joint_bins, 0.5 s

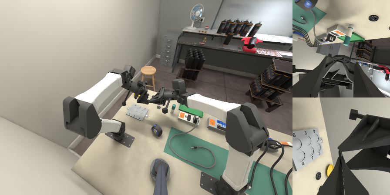R joints 49 27 94 -1 43 68, 282 186 974, -16 93 -34, -5 34 94, 3. L joints -6 -27 123 61 37 -53, 279 206 978, 32 -77 -55, 89 45 -12, 52. Camera -88 34 1445, 61 29 -74, 43 -90 0

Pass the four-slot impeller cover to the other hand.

128 128 128 128 129 128 0 112 130 115 151 125 112 186
